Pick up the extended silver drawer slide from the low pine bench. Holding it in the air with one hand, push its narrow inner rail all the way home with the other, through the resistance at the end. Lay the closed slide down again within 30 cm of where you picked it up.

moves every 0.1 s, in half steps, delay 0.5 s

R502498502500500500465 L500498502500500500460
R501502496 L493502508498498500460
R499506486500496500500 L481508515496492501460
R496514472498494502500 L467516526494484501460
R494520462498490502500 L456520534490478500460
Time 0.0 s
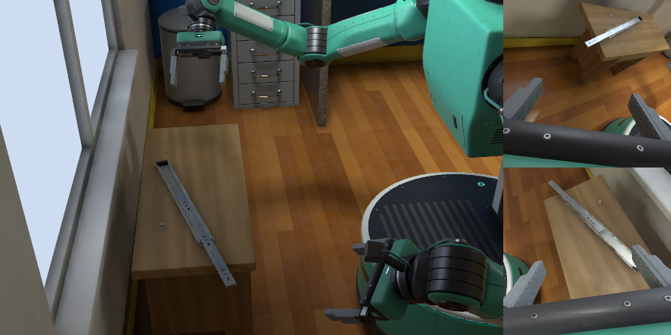C533 R465672605494566425401509515110e543679680 L532679442443557559545462581110e641698428

R493528452498486502500 L449524538486472501460
R492530444498482502500 L447526536486468501474
R492532438497480503500 L451524536486468501500
R492534434497478503500 L453522535484466502500
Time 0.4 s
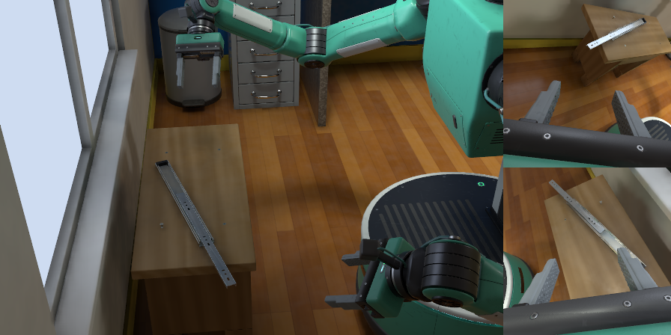C533 R465673603496566425401509513075e543679679 L529680444440558555542464583056e640698428

R492534434497476505500 L454520535484466502500
R492536434497476505500 L454520533486468501500
R492534436497476505500 L454520533486468501500e436532526
R492536436497476503500 L456522532486466501500e429540538
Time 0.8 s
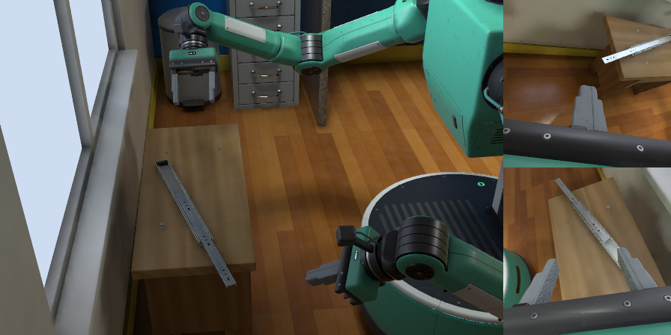C533 R463679593503565424400507502075e539681671 L519686452431562537524472593000e638699428

R492534436497476503500 L455520537484466502500e425542548
R492534436497478505500 L453522537484468502500
R493526450499484504500 L459514536488474501500e428504516
R497518468498492502500 L470508529492482502500e444446449
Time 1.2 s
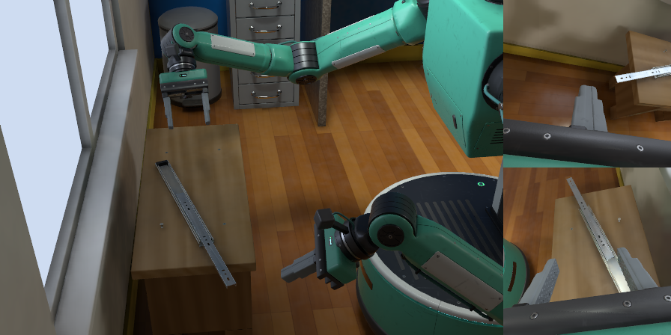C533 R461687579515563424401504485075e533681659 L509691458425565512501483598000e629702429

R498508482498496502500 L477504524492488502500e444388398
R498508484500496500500 L480508521494492501500e437358393
R498508484500496500500 L483510516496492499500e431354413
R498508484500496502500 L482512512498490498500e428370442
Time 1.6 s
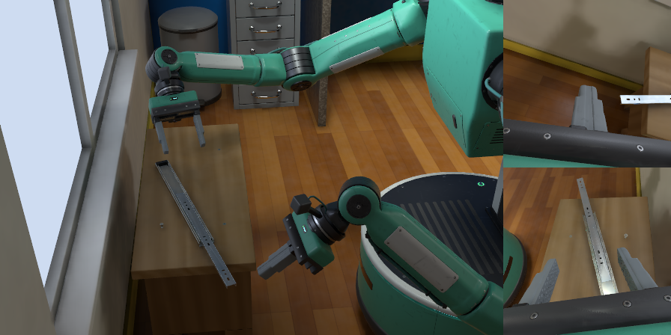C533 R459695565526562426405501468075e528679645 L499696466424564487478493597000e614710439

R498506484498496502500 L481510515496490499500e426394469
R497504488 L488508509498494498500e446432489
L497502505500498498500e477472497
Le494494501
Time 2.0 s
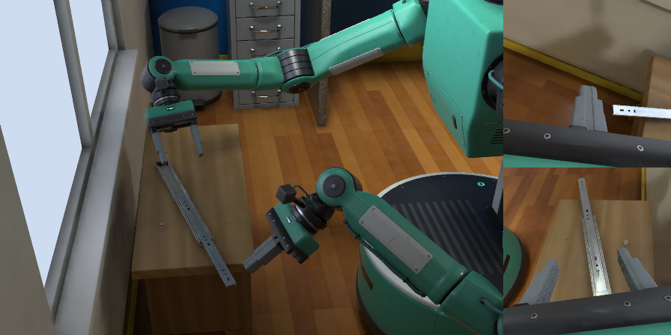C533 R458697560529561427407501464075e526678638 L493699471425562476468498595000e597684420

hold
R502498502
hold
hold
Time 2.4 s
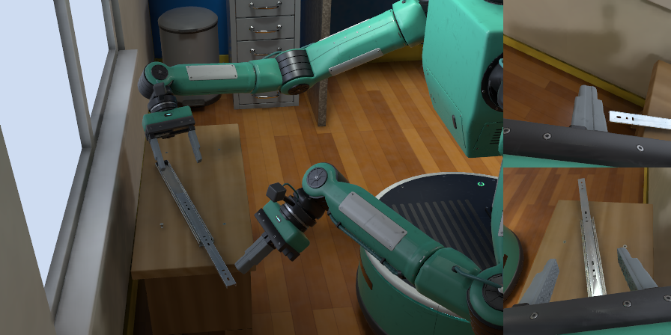C533 R457699558530561427407500462075e525677636 L490701472427562470462500593000e587670416

hold
L503496503
hold
L500498502
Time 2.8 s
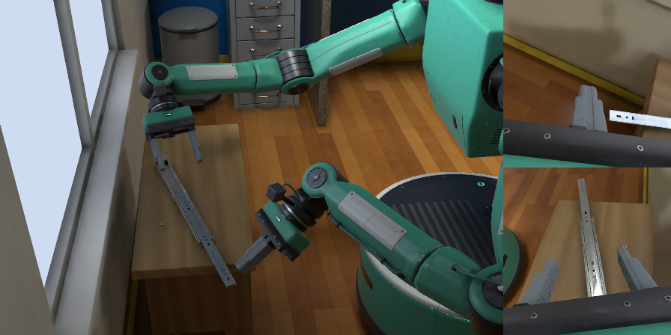C533 R457699558530561427407500462075e525677636 L490700472427562471462500593000e587669416

hold
R500502502500500500485
R500516502
R500534500
R500554500
R500566500
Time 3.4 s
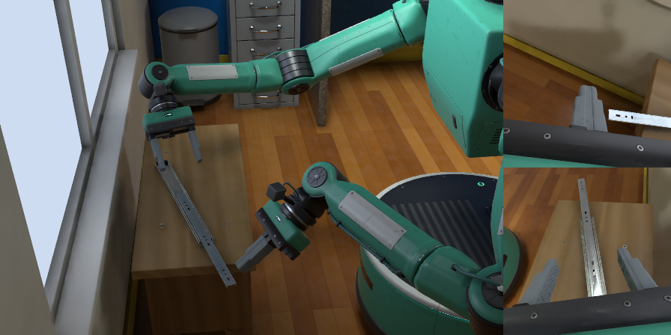C533 R457699558530561427407500462075e525677636 L491700473427562471462500593000e587669416

R500574500
R500568502
R502552502
R502536500
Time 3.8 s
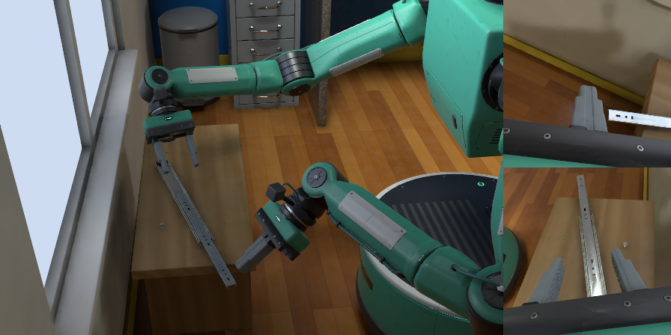C533 R457704558530561427407500462060e526679634 L490700473427562471462500593000e587669416

R500526500
R500518502
R502508502
hold
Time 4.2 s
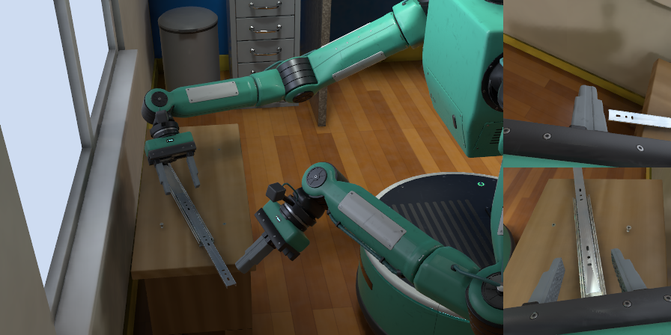C533 R457717558530561427407500462060e527681632 L490701473427562471462500593000e587669416

hold
R500498502500498500460
R500498502500498500460
R502496500500500500460
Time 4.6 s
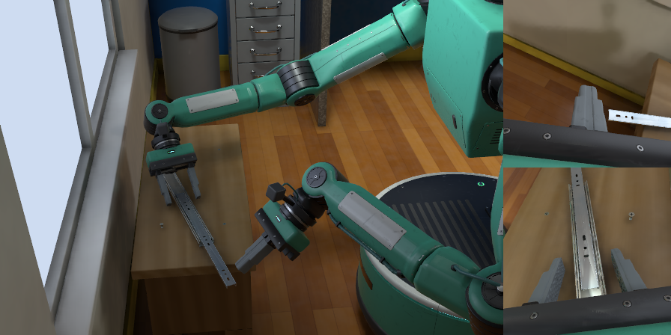C533 R457724558530561427407500462060e528682630 L490700473427562471462500593000e587669416

R502498502500502500490
R502498502500500500490
R500498502500500500490
hold
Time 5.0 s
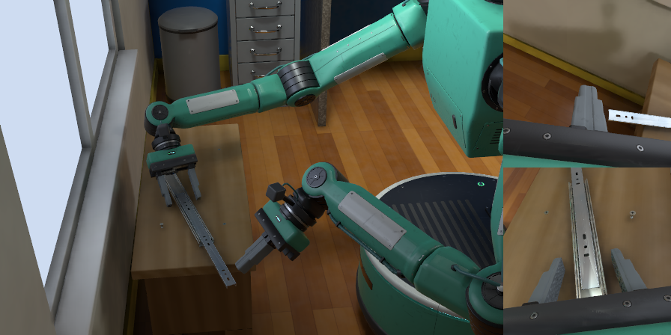C533 R457724558530561427408500462041e527682629 L490700473427562471462500593000e587669416

hold
hold
hold
R502484500
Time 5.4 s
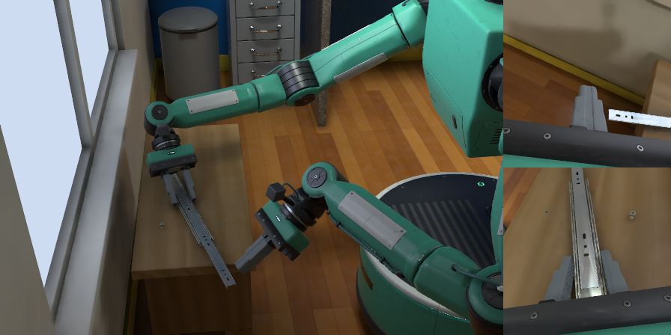C533 R457724558530561427408500462035e528682630 L490700473427562471462500593000e587669416

R502466500
R502440502
R501424504e490480519
R500414502
R500414502
R502428502
R502448502
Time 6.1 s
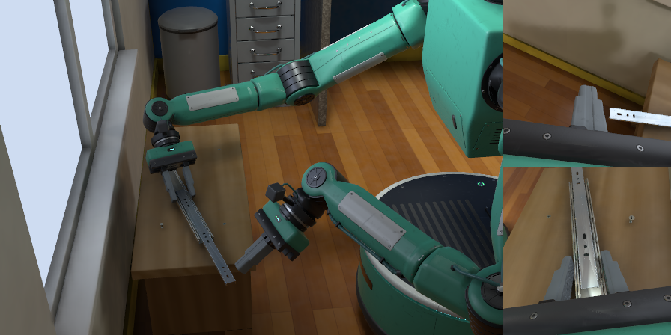C533 R457720558530562427408500462035e527682630 L490701473427562471462500593000e587669416

R502472500
hold
hold
R500496502
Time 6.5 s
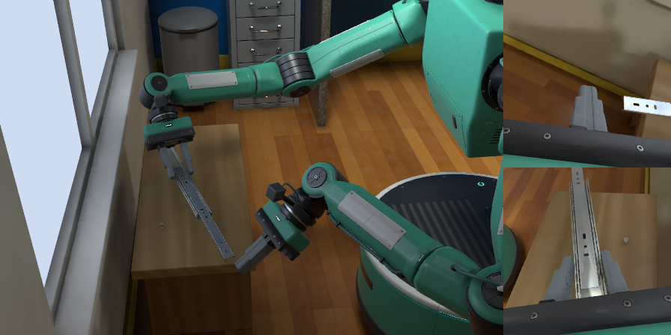C533 R457702558530562427408500462035e525678635 L490700473427562471462500593000e587669416

L499496504
L491494514
L481492527
L478492540e453508527
L478494548e443498529
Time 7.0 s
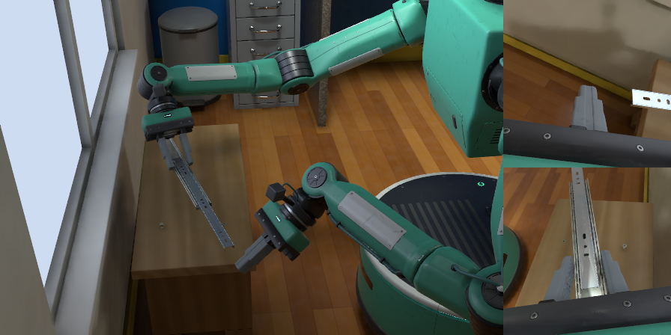C533 R457699558530562427408500462035e525677635 L490701473427562471462500593000e587669416

L478494556e438496534
L477496561e437498539
L474496567e433500548
L471498574e430502554
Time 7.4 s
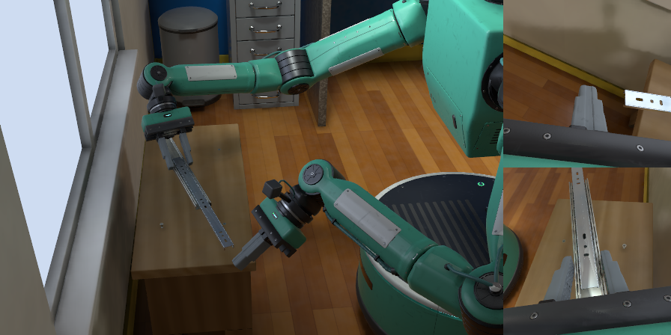C533 R457699558530562427408500462035e525677635 L488700475427562471463500593000e584670418

L470496578e431502558
L470498578e436504561
L473496572e444504560
L476498565e451502556
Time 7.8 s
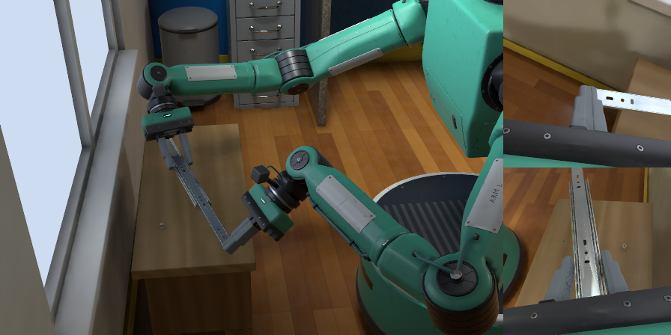C533 R457699558530562427408500462035e525677635 L483699486427562470462500593000e572670424

L481498551e458490542
L486498538e465476528
L490496527e472476523
L492496526e476480522
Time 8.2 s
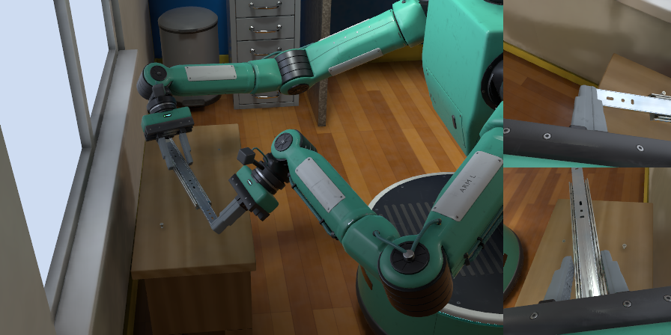C533 R457699558530561427408500462035e525677635 L477700502428562470462500593000e558670436

L493498526e478484521
L493498522e480486521
L495496513e489492513
L498496509500500502500
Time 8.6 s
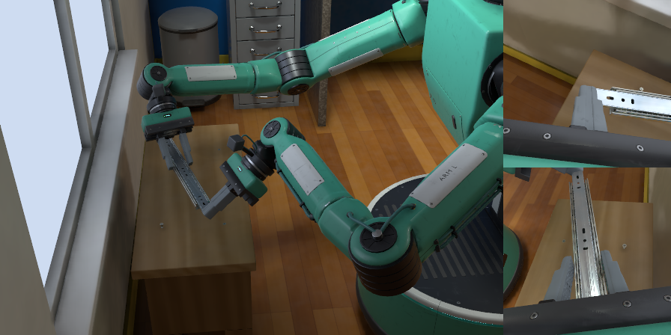C533 R457699558530561427408500462035e525677635 L472700513428562470462500593000e549668445

hold
hold
L508496490e503486487
R507498492 L519494473e510468469
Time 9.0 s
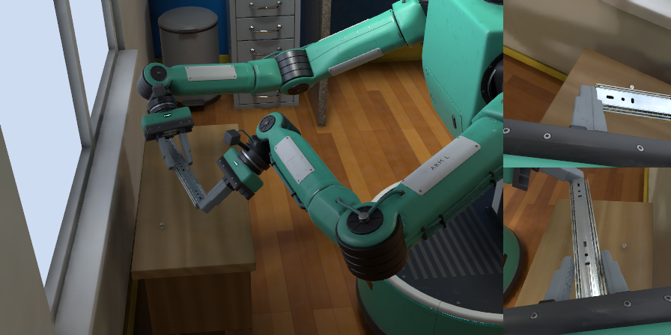C533 R457699559530561427407500462035e525677635 L470700518428562470462500592000e544664449

R503512495 L535490453e524470452
R502528502 L549488446
R502550502 L562484445
R500562502 L569478452
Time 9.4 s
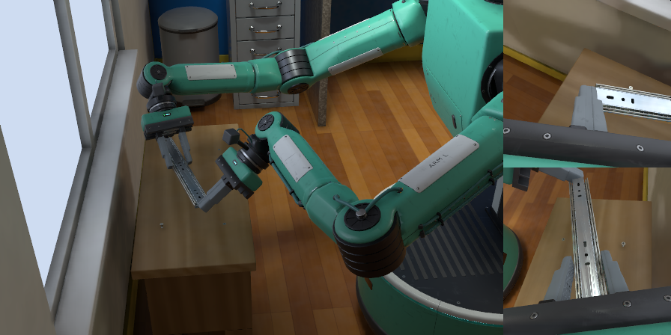C533 R456699559530562427407500462035e525676635 L470700518428562469461500592000e544664450

R500570500 L571476462
R500566502 L569476470
R502554502 L557478481e525488474
R502538502 L543484488e515488484
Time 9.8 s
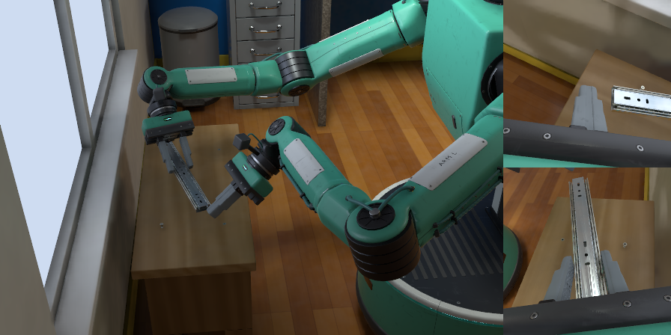C533 R457703558530561427408500462035e525678634 L477698510427562470462500592000e549658440

R500526502 L521490495
R500516502 L508496498
hold
hold
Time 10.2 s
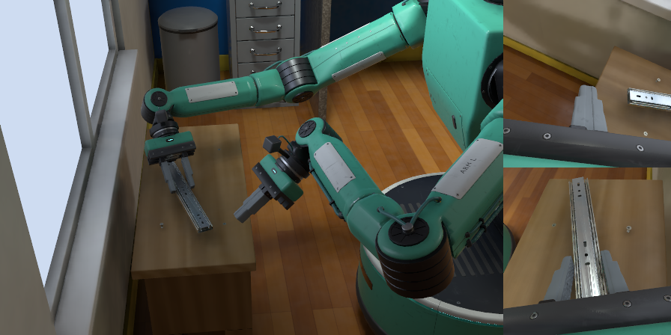C533 R457717558530561427408500462035e527681631 L491694502427562470462500593000e558657430

hold
hold
hold
hold
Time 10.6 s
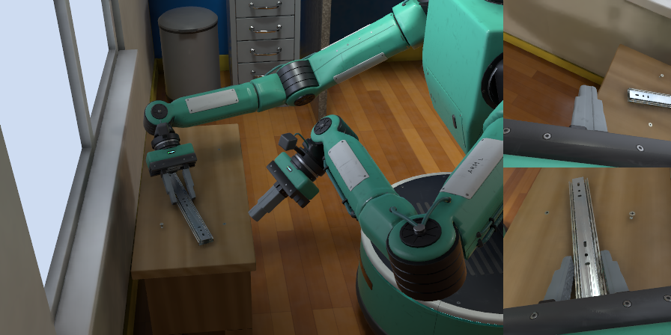C533 R457724558530561427408500462035e528682630 L497692500427562470462500592000e560655428

R502494502
hold
hold
hold
R502498500500500500525
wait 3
R502490502 L502498500500500500540
R503474503 L502498500500500500540
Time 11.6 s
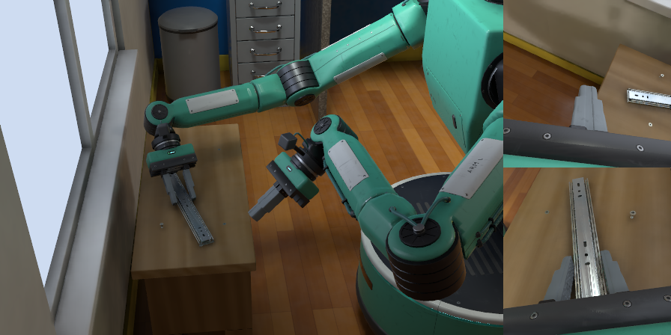C533 R457724558530561427408500462035e528682630 L497692500427562470462500592000e560655428

R505454505 L502498502500500500540
R507436511 L500498502500500500540
R511424520500500500525e498492539 L500498502500500500540
R517418531e501492549 L500498500500500500539
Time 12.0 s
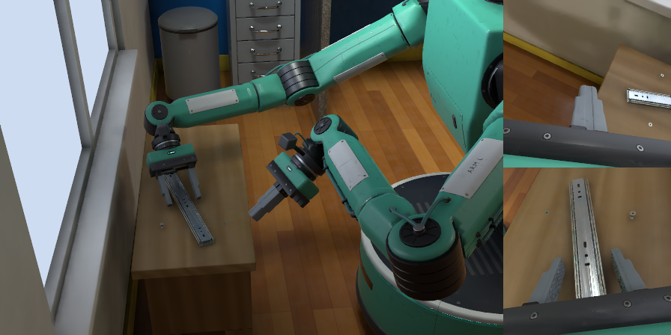C533 R457724558530561427408500462060e528682630 L497692500427562470462500592011e560655428

R524426542500500500540
R527436547498500500527
R526454545 L502498502
R520470536
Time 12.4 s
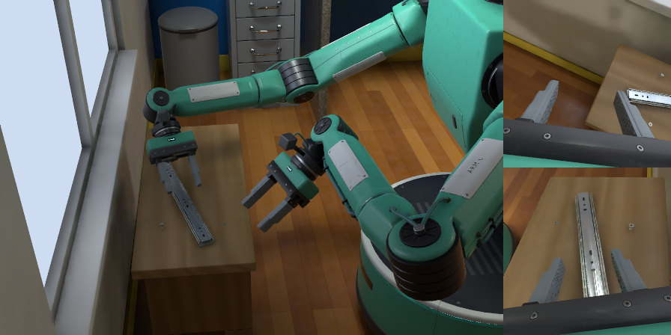C533 R458712560530562427408500462061e528682636 L497692500427562470462500592091e560655428

R513482524
R507492511
hold
hold
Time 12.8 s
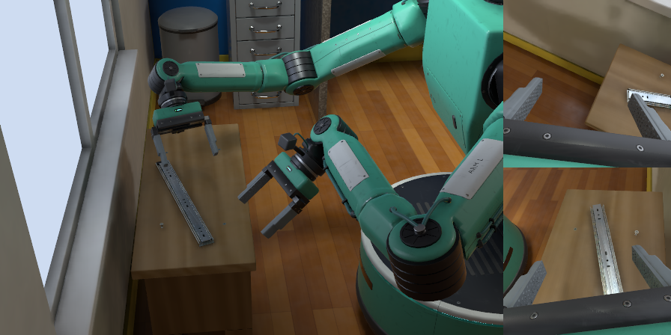C533 R463699568529562427407499462110e529682644 L497692500427562470462500592110e560655428

hold
hold
hold
hold
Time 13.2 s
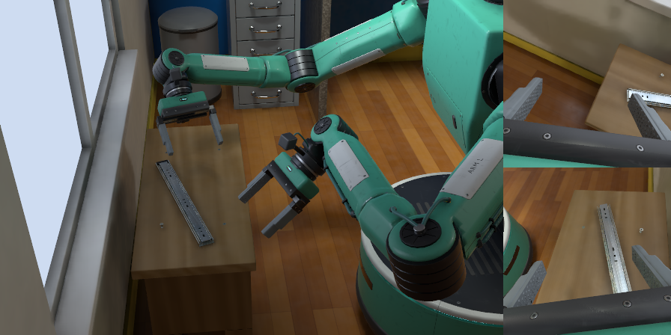C533 R465696572530561427407500462110e531683650 L497692500427562470462500592110e560655428

hold
hold
hold
hold
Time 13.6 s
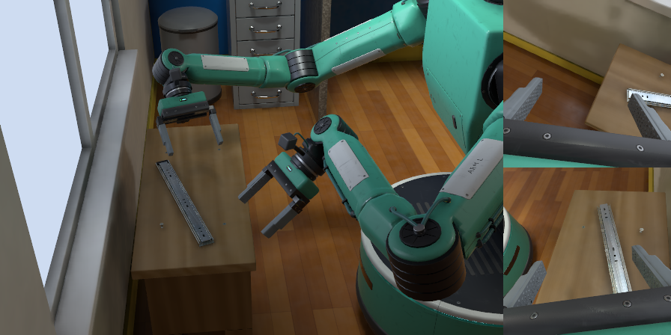C533 R465697572530561427407500462110e531683650 L497692500427562470462500592110e560655428

hold
hold
hold
hold
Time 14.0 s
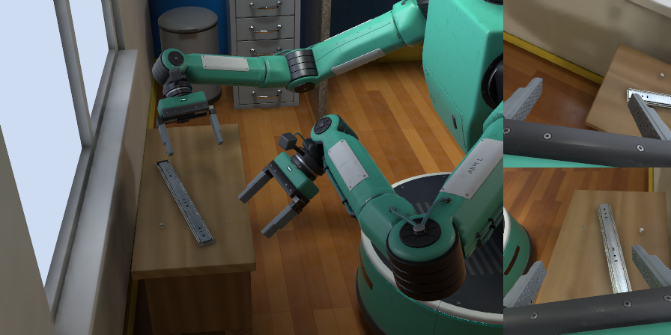C533 R465697572530561427407500462110e531683650 L497692500427562470462500592110e560655428

done
